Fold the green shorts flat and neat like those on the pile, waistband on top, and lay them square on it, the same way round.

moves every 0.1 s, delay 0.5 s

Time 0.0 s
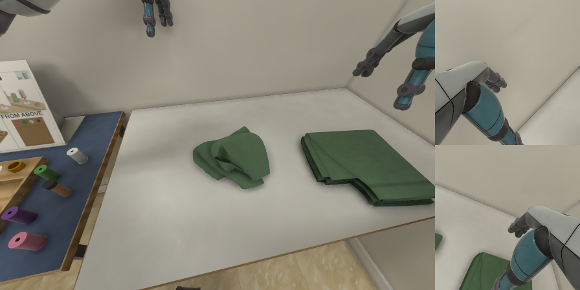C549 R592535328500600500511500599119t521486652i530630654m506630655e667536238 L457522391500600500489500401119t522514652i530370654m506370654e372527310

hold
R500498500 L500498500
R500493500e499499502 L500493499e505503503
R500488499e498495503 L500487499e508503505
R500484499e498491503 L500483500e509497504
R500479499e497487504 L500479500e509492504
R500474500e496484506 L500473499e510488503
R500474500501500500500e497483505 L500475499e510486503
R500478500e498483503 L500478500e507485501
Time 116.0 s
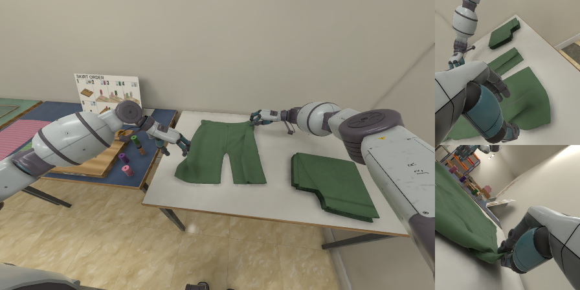C549 R557649427447576536419441504000t520546654i535561654m505561653e602566316 L453634350504600500400504503059t521482653i530402654m506402654e349583272

hold
hold
L500502500t500495500i500503500m500503500
L500506500i500504500m500505500
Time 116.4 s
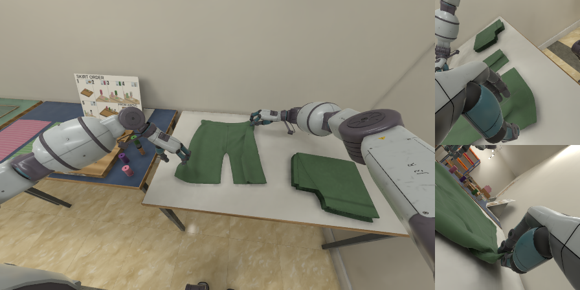C549 R557649427447576536419441504000t520546654i535561654m505561653e602566316 L452637345500600500401500510059t521482653i530402654m506402654e349584271

L500512500500500501500t500497500i500501500m500501500
L499516501t501490499i500505500m500502500
L499520501501500502500t500499500i500502500
L500523500t500495500i500504500m500503500
L500524500t499504500i500499500m500501500
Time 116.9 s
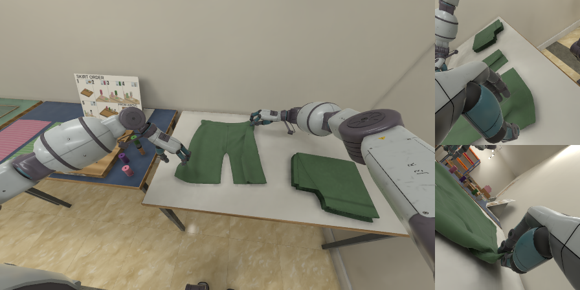C549 R557649427447576536419441504000t520546654i535561654m505561653e602566316 L452638345500600500401500510056t521480653i530404654m506403654e349584271

L500524500500500501500t500503500
L500522500
L500518500
L500513500e501501500
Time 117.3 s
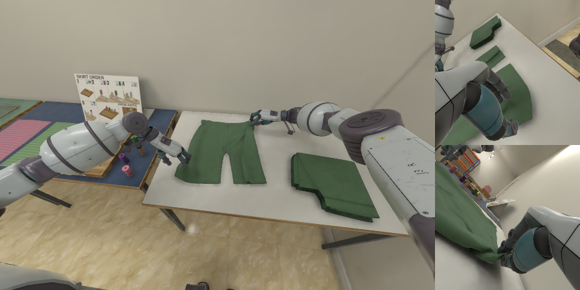C549 R557649427447576536419441505000t520546654i535561654m505561653e602566316 L452645345498600500401498510046t522474653i530408654m506406654e351587271

L500508499
hold
L500504500500500501500
Li500499501m500499501
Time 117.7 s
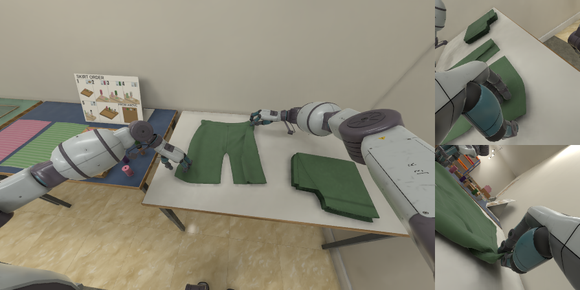C549 R557649427447576536419441505000t520546654i535561654m505561653e602566316 L452655345497600500401497510049t521477653i530407654m506407654e352591270

Lm500498501
Lt500499500i500500501m500500501
Lt500495500i500503500m500504501
Li500505500
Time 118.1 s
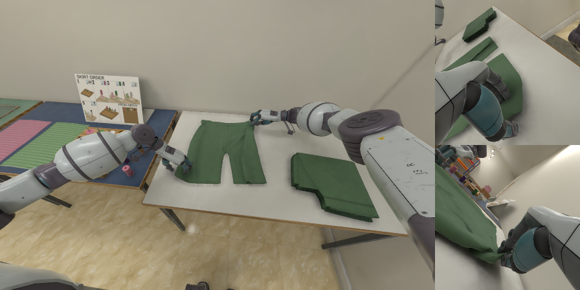C549 R557650428447576536419441505000t520546654i535561654m505561653e602567316 L452658345498600500401498510049t522477653i530407654m506408654e352591270

Lt500496500i500505500m500505500
Lt500497500i500505500m500505500
Lt500497500i500505500m500505500
Lt500497500i500505500m500504500
Lt500497500i500505500m500504500
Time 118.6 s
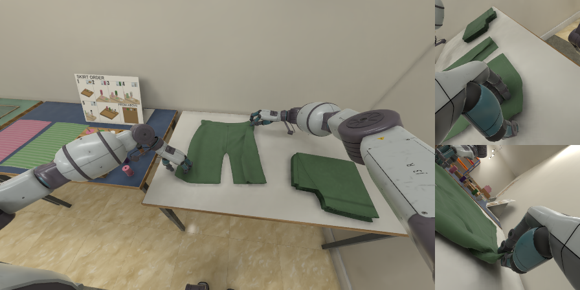C549 R557649428447576536419441504000t520546654i535561654m505561653e602567316 L452657345498600500401498510044t522474653i530409655m506410654e352591270

Lt500497500i500505500m500504500
Lt499496500i500506500m500504500
L498504499t499496500i500506500m500504500
Lt500496500i500506500m500504500
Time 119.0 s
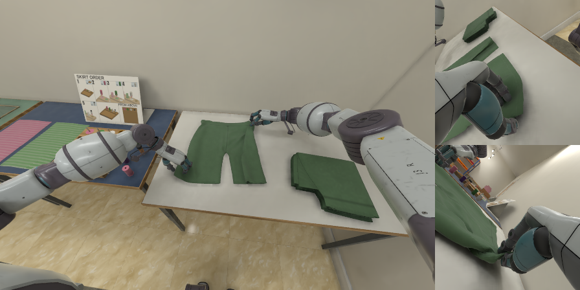C549 R557649428447576536419441504000t520546654i535561654m505561653e602567316 L452657345498600500401498510035t522470653i530414655m506415654e352591270

Lt500496500i500506499m500504500
Lt500496500i500506499m500504500
Lt500496500i500506500m500504501
Lt500496500m500504501
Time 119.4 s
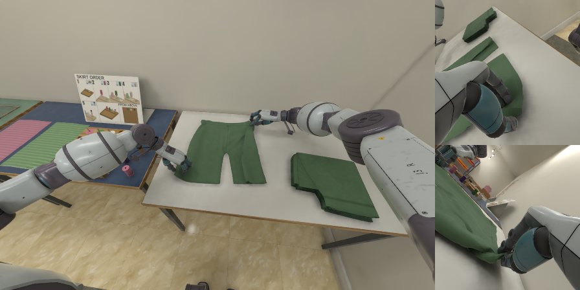C549 R557649428447576536419441504000t520546654i535561654m505561653e602567316 L452657345498600500401498510027t522467653i529419655m506420654e352591270

Lt500495500i501505500m500504500
Lt500495500i501507499m500505500
Lt500495500i500507500m500505500
Lt500494500i500502500m500505500
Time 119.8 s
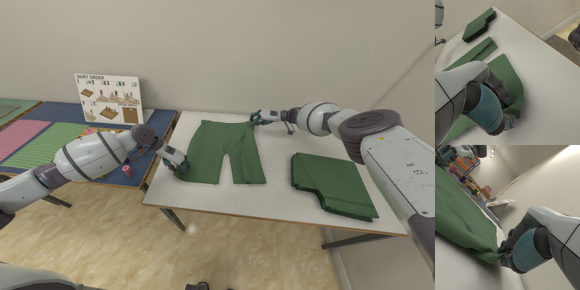C549 R557649428447576536419441504000t520546654i535561654m505561653e602567316 L452658345497600500401497510017t522462653i529425654m506425654e352591270

Lt499493499i500500499m500505500
Lt499493499m500505500
Lt500492499m500506499
Lt500493498i500505499m500502499
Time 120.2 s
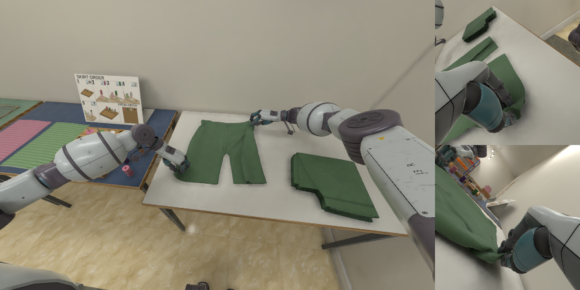C549 R557649428447576536419441504000t520546654i535561654m505561653e602567316 L452657345497600500401497510008t522459654i530430655m506430655e352591270

Lt501483494i499512496m500505497
Lt503474490i499519494m500508496
Lt503472489i499519493m501509496
Lm501509496
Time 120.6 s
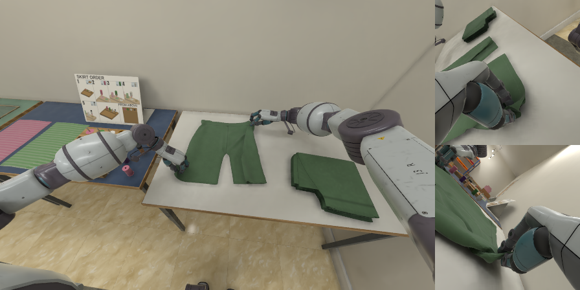C549 R557649428447576536419441504000t520546654i535561654m505561653e602567316 L452657345497600500401497510003t521455654i530430655m506434655e352591270

hold
hold
hold
hold
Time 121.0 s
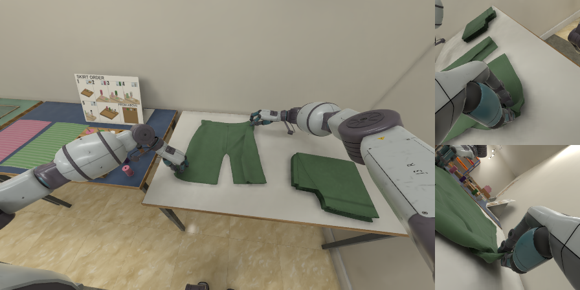C549 R557649428447576536419441504000t520546654i535561654m505561653e602567316 L452657345497600500401497510000t521453653i530433655m506435654e352590270

L498501501
L497496501
L496488502
L495479502
L495473502
L497470501
L500468502
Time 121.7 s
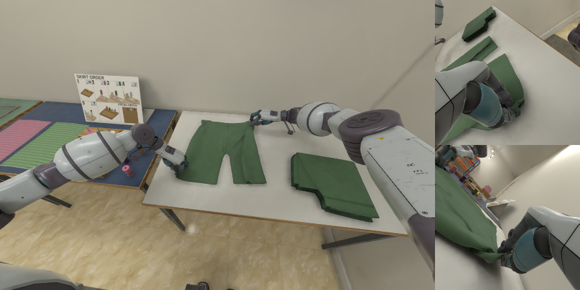C549 R557649428447576536419441505000t520546654i535561654m505561653e602567316 L451657345497600500401497510000t521453653i530434655m506435654e352590270

L502468503
L504469504
L506471506
L508473507
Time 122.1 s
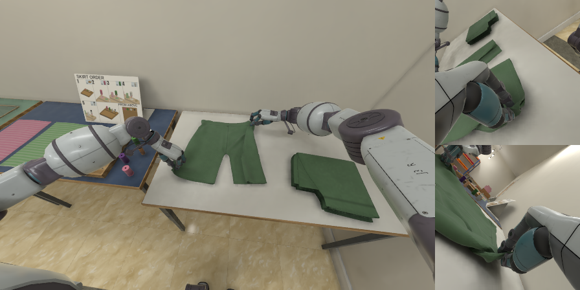C549 R557649428447576536419441504000t520546654i535561654m505561653e602567316 L450646346497600501401497510000t521452653i530434655m506435654e350586271

L508478506
L506485504
L504491502
L502496501
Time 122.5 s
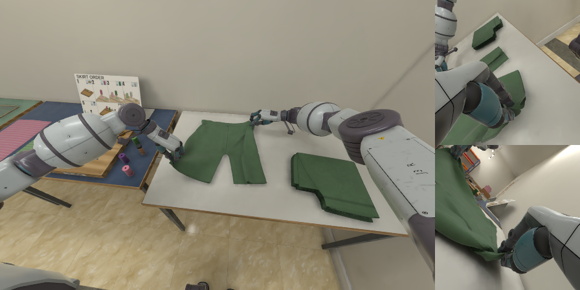C549 R557649428447576536419441504000t520546654i535561654m505561653e602567316 L451632348497600501401497510000t521452653i530434655m506435654e350583274

hold
hold
hold
hold
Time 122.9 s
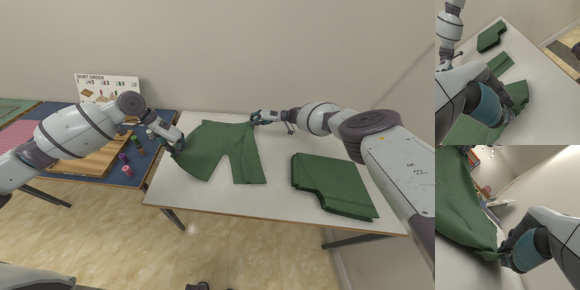C549 R557649428447576536419441505000t520546654i535561654m505561653e602567316 L454625349496600500401496510000t521452653i530434655m506435654e352582278

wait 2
L501502498
L503504496
L505509494
L506513492e499501497
L506518490
L504520490
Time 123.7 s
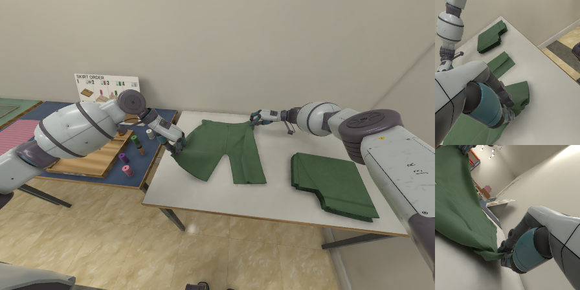C549 R557649428447576536419441505000t520546654i535561654m505561653e602567316 L454625349497600500401497510000t521452653i530434655m506435654e352582278

L500522490
L495522492
L491522494
L489522495
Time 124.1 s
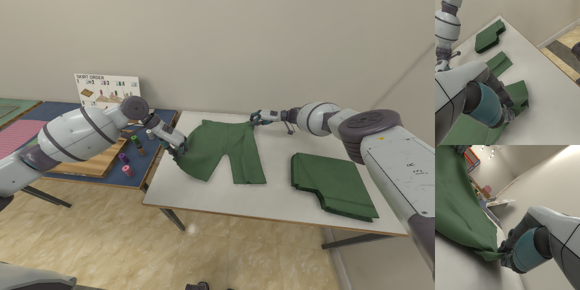C549 R557649428447576536419441504000t520546654i535561654m505561653e602567316 L457630346496600500401496510000t521452653i530434655m506435654e352584276

L488521497
L487521498
L486520499
L485519500
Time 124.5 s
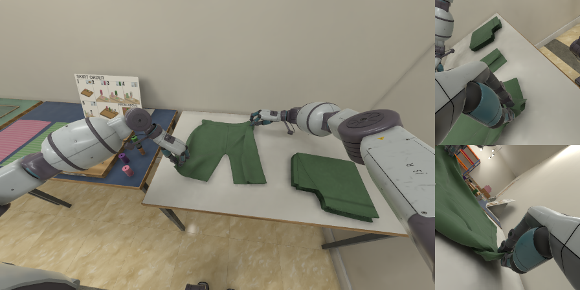C549 R557650428447576536419441505000t520546654i535561654m505561653e602567316 L455640343496600500401496510000t521452653i530434655m506435654e351585272

L486516502
L488513502
L491509502
L494506501
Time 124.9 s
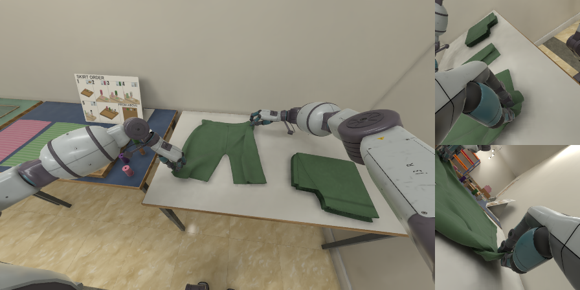C549 R557650428447576536419441505000t520546654i535561654m505561653e602567316 L449649342497600500401497510000t521452653i530434655m506435654e349586268

hold
L499501500
hold
hold
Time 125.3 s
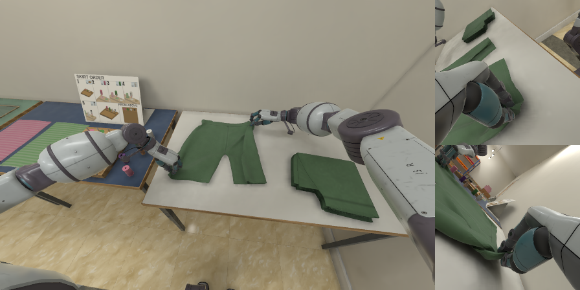C549 R557650428447576536419441505000t520546654i535561654m505561653e602567316 L444655343497600500401497510000t521452653i530434655m506435654e348586266

hold
Lt503479492i499512495m500504497
L500499500t502498497i500494499m500490499
L500498500t501519500i500482501m500476502
L500497500t501525501i500478501m500480501
L500496500t500525501i500481500m500485500
L500495500t500512500i500488499m500491499
L500494500t500504500
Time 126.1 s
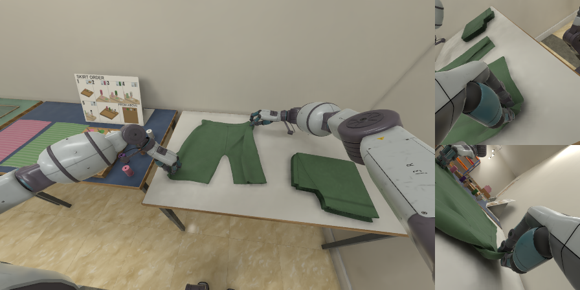C549 R557650428447576536419441505000t520546654i535561654m505561653e602567316 L444656343497600500401497510000t521452653i530433654m506433654e348586266

L500494500
hold
L500499500
hold
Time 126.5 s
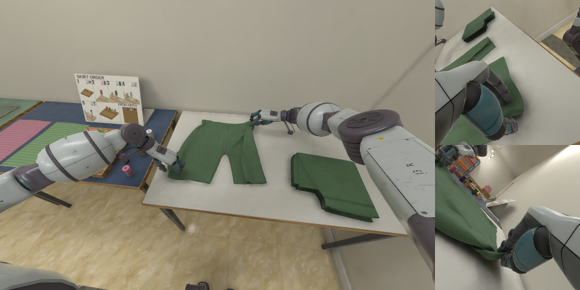C549 R557650428447576536419441505000t520546654i535561654m505561653e602567316 L444654343497600500401497510047t522477653i530409654m506410654e347585266

hold
L501496500
L503490500
L506481500
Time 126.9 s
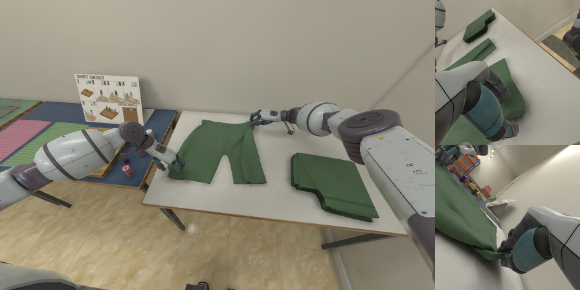C549 R557650428447576536419441505000t520546654i535561654m505561653e602567316 L444653343497600500401497510051t522478653i530406654m506407654e347585266

L510474500
L519471499e503496512
L527474498e508501516
L534480498e514508519
L539486497
R500501500 L541490495
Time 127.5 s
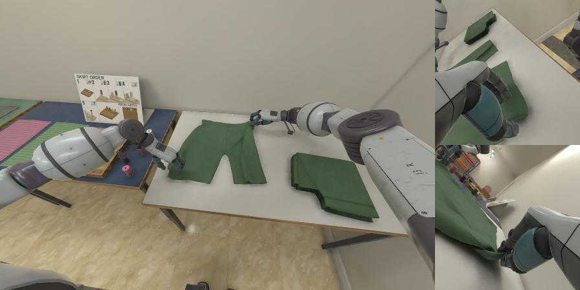C549 R557650428447576536419441505000t520546654i535561654m505561653e602567316 L445647343497600500401497510051t522478653i530406654m506407654e347583267

L541492495
L541494495
L541496495
L541496496
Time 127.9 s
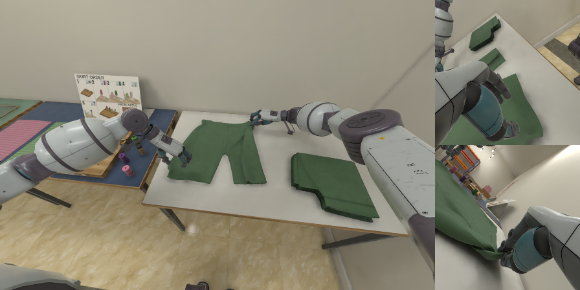C549 R557649428447576536419441504000t520546654i535561654m505561653e602567316 L458636342496600500401496510051t521478653i530406654m506407654e352586275

L542497495
L542499496
L541500496500499499500
L541502496500498498500e527512516
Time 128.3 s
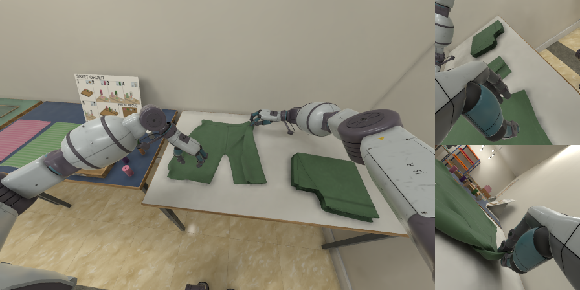C549 R557650428447576536419441505000t520546654i535561654m505561653e602567316 L476633340496600500401496510051t522478653i530406654m506407654e363593284

L541503496501497498500
L541505496501497499500
L541507496500498499500
L541508497500498498500
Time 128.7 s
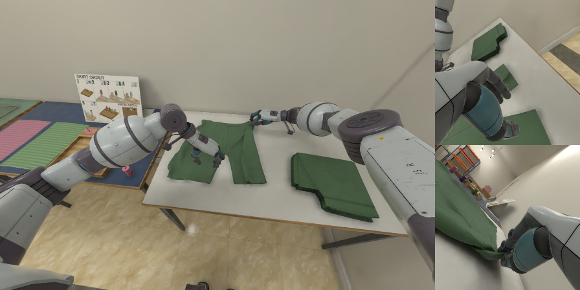C549 R557650428447576536419441505000t520546654i535561654m505561653e602567316 L494632338496600500401496510051t522478653i530406654m506407654e376600293

L540509497500498498500
L536510497501498499500
L530508498501498499500
L521506498
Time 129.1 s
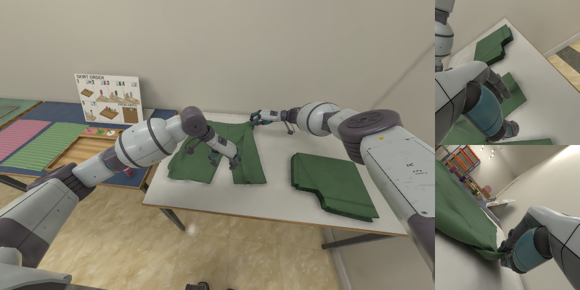C549 R557650428447576536419441505000t520546654i535561654m505561653e602567316 L513634336497600500400497506051t522478653i530406654m506407654e389606300

L512504499500499499500
L505502500
hold
hold
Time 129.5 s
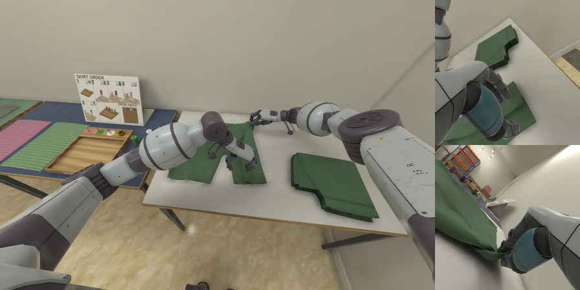C549 R557650428447576536419441505000t520546654i535561654m505561653e602567316 L529638335499600500400499503051t522478653i530406654m506407654e402611303

L503500500t500498500i500501500m500502500
L507500500t500496500m500501500
L514501501t500492499i500503500m500501500
L519502502t500499500i500502500m500501500
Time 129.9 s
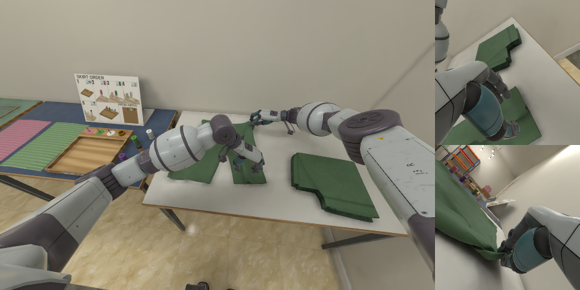C549 R557650428447576536419441505000t520546654i535561654m505561653e602567316 L534639335500600499400500502051t522478653i530406654m506407654e405612304

L524503502500500499500
L527505502
L528507502501500499500
L528509502
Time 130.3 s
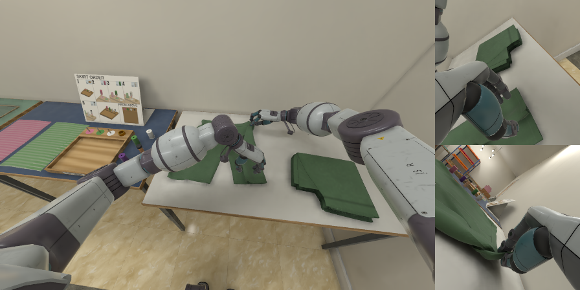C549 R557650428447576536419441505000t520546654i535561654m505561653e602567316 L537640335500600499400500502045t522474653i530408654m506408654e408613305

L526512501
L524515500500500499500
L520519500
L515522500
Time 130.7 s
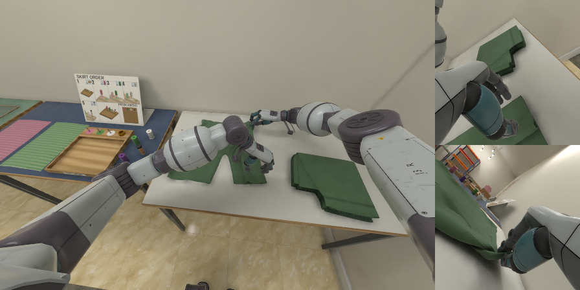C549 R557650428447576536419441505000t520546654i535561654m505561653e602567316 L549642336501600500400501502045t522475653i530409654m506409654e418615307

L508522500
L502521500
L500516500
L500510500
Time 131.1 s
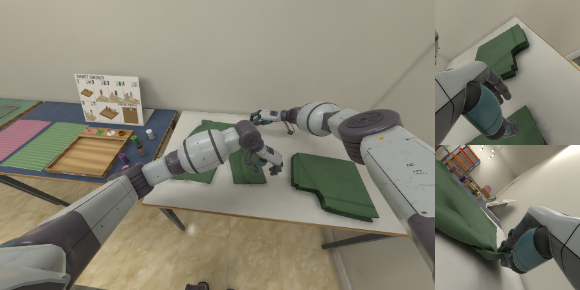C549 R557650428447576536419441505000t520546654i535561654m505561653e602567316 L559648336501600499400501502045t522475653i530409654m506409654e427618307

Lt500501500
L500505500
Lt500501500
Lt500501500
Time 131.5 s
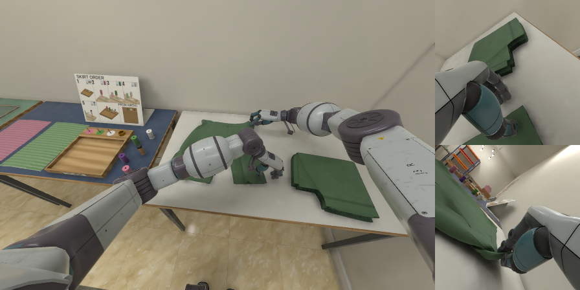C549 R557650428447576536419441505000t520546654i535561654m505561653e602567316 L562657337502600499400502502045t521474653i530409654m506409654e429621305

Lt500499500i500501500m500501500
Lt500496500i500504500m500505500
hold
Li500504500m500505500
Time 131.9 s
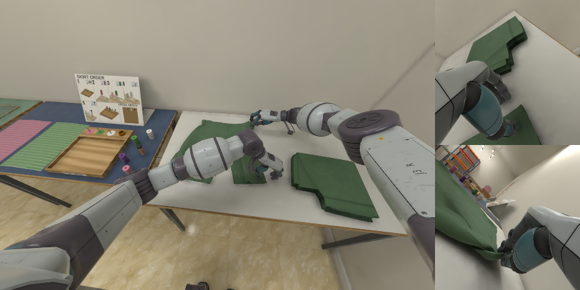C549 R557650428447576536419441505000t520546654i535561654m505561653e602567316 L562657337501600500400501502046t521475653i530409654m506409654e430621305

Lt500496500i500504500m500505500
Li500504500m500505500
Lt500501500i500504500m500505500
Li500504500m500505500
Li500504500m500505500
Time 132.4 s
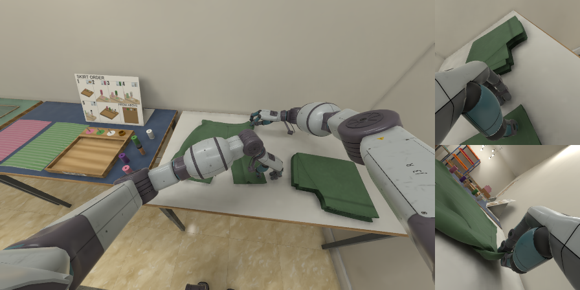C549 R557650428447576536419441504000t520546654i535561654m505561653e602567316 L562657337501600500400501502040t521474653i530413654m506413654e430621305

Li500504500m500505500
Lt500499500i500504500m500505500
Li500504500m500505500
Li500504500m500505500
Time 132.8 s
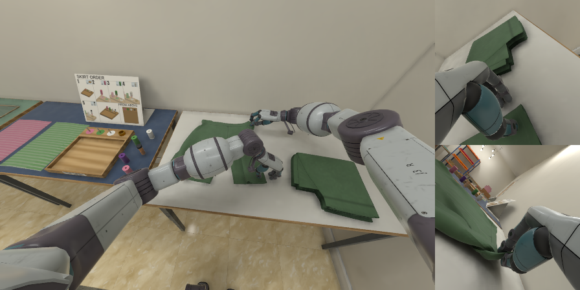C549 R557649428447576536419441504000t520546654i535561654m505561653e602567316 L562657337501600500400501502035t521474653i530417654m506419654e430621305

Li500504500m500505500
Li500504500m500505500
Li500504500m500505500
Li500504500m500505500
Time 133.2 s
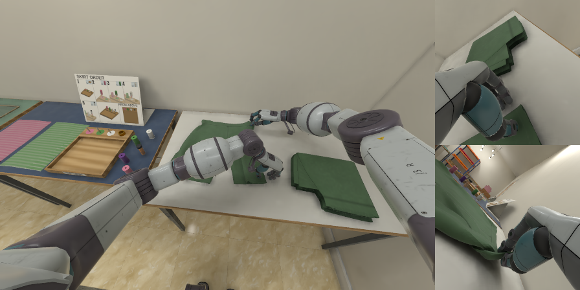C549 R557649428447576536419441504000t520546654i535561654m505561653e602567316 L562657337501600500400501502030t521474653i530422654m506426654e430621305

Li500504500m500505500
Li500505500m500505500
Li500505500
Li500505500
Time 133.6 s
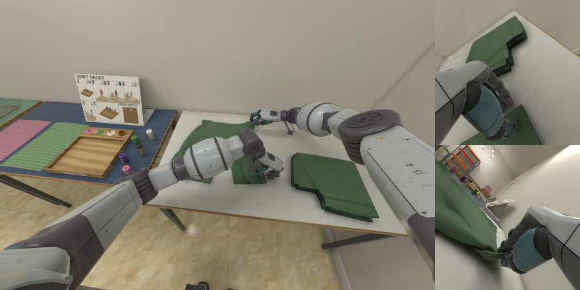C549 R557649428447576536419441504000t520546654i535561654m505561653e602567316 L562657337501600500400501502024t521474653i530427654m506432655e430621305

Li500505500
Lt500496501
Lt501486498i500506497m500504498
Lt502475495i499512494m500507496
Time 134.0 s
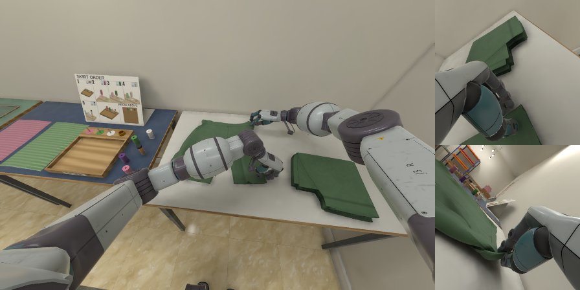C549 R557649428447576536419441504000t520546654i535561654m505561653e602567316 L562657337501600500400501502018t521474653i530433655m506438655e430621305

Lt503469492i499515493m501508496
hold
hold
Li499510496
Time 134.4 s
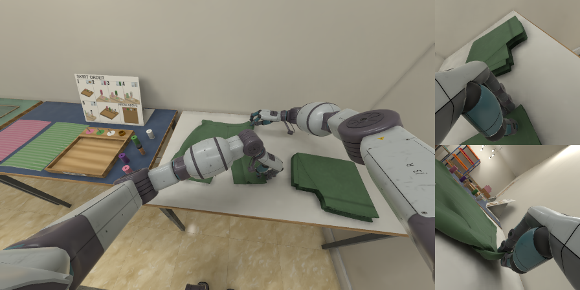C549 R557649428447576536419441504000t520546654i535561654m505561653e602567316 L562657337501600500400501502014t521473653i530438655m506439655e430621305

Lt502481494i499511495
hold
Lt502480494
hold
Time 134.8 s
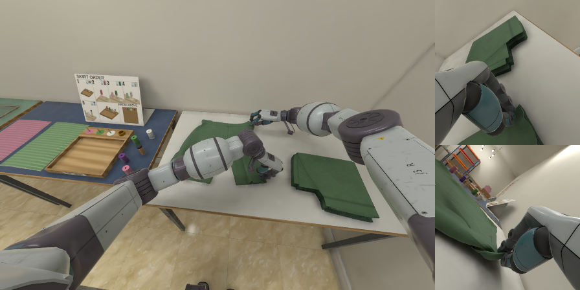C549 R557649428447576536419441504000t520546654i535561654m505561653e602567316 L562658337501600500400501502000t522458651i530446652m507443653e429621305

Lt502481495
L500502500t502485496i500506497m499501498
L500500500t501500499i501488502m499485501
L500496501500500501500t500515501i501468504m499473501
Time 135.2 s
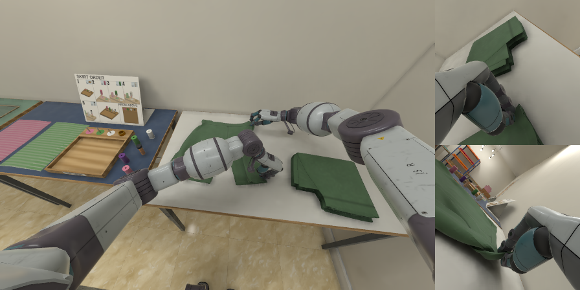C549 R557649428447576536419441504000t520546654i535561654m505561653e602567316 L562658337502600500400502502000t521457652i529445652m507443653e429621305

L500490501500500503500t500521502i501468502m500469503
L499485500t500520502i501476501m500481501
L496484499500500501500t500509501i500490499m500490500
L491485499t500502500m500497499
L488487500
L485492500
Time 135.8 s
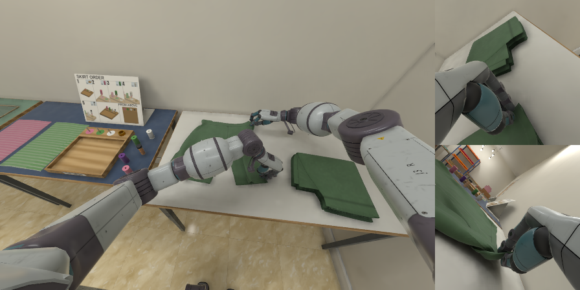C549 R557649428447576536419441505000t520546654i535561654m505561653e602567316 L561656337500600500400500502020t521464652i529424656m506423654e430620306

L483496499
L482499499
L481499499
L482499499e482496498
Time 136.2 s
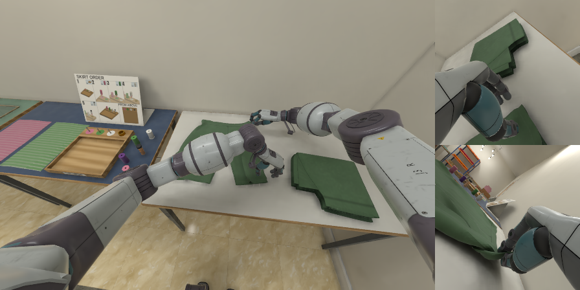C549 R557649428447576536419441504000t520546654i535561654m505561653e602567316 L559649336499600500400499502049t521477653i530408655m506408655e427618307

L482500500
L482501500
L482504500
L486508499
